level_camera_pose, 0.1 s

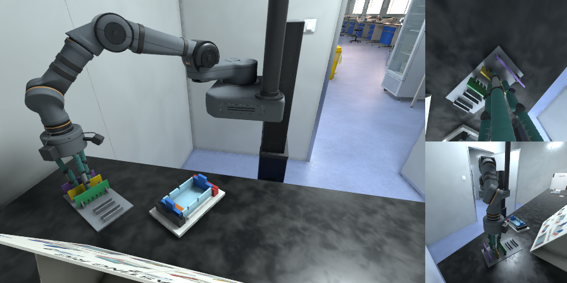R -432 459 529, 0 100 0, -79 0 61, 30. Base. Camera 505, -2 51 86, 100 4 0
R392615382500600500421500561030 B500500500

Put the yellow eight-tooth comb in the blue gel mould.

R392615382500600500421500561000
